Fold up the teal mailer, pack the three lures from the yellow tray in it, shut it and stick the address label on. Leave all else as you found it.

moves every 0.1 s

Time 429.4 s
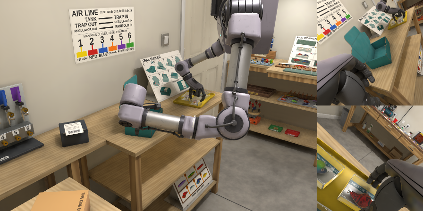C522 R560653646500600500588500452054t515511624i523580625m505581625r489540566l473538560e601565645 L476621484498599514516514402032t515477625i523430626m505430625r489460566l473462559e551589427

R500509500t500499500i500499500m500496500
R500506500t501508500i500497500m500498499r500500499l500500499
Rt502518498i500494499m500495498r500500497l500500497
Rt502525496i499490499m500492498
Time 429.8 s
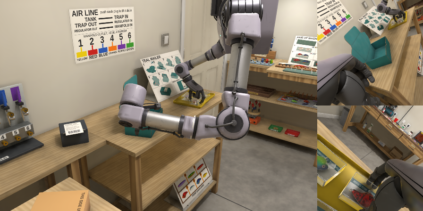C522 R560656646500600500588500452052t515512625i523578625m505579625r489540565l473538558e601567643 L476621484498599514516514402032t515477625i523430626m505430625r489460566l473462559e551589427

Rm500491498r500500497
Rt502525496i499487498m500488498r500500497l500500498
Rt502524496r500500497l500500498
Rr500500497l500500498
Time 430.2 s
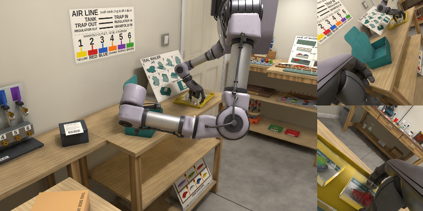C522 R560656646500600500588500452050t515513624i523578625m505578625r489540561l473538555e601567643 L476621484498599514516514402032t515477625i523430626m505430625r489460566l473462559e551590427

R500500500m500488497r500501497l500500498
R500493500
R500484499r500501498l500501498
R497471498
